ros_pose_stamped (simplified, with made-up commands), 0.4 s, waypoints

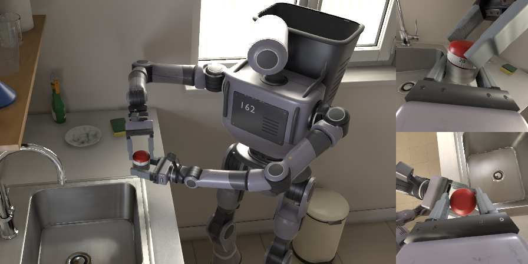R 496 -258 164, 43 44 -79, 71 -70 0, 61. L 494 -276 115, 32 -95 -1, -95 -32 3, 65. Camera 1505 645 1229, -68 -45 -58, -58 81 4
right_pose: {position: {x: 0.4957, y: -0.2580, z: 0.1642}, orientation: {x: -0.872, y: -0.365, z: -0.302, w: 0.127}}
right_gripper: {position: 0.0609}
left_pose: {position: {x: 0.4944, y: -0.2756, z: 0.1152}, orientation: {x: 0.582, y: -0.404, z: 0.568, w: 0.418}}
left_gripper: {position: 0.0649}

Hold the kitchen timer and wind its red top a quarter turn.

right_pose: {position: {x: 0.4965, y: -0.2595, z: 0.1630}, orientation: {x: -0.919, y: -0.224, z: -0.315, w: 0.077}}
right_gripper: {position: 0.0509}
left_pose: {position: {x: 0.4959, y: -0.2759, z: 0.1159}, orientation: {x: 0.583, y: -0.404, z: 0.570, w: 0.415}}
left_gripper: {position: 0.0549}
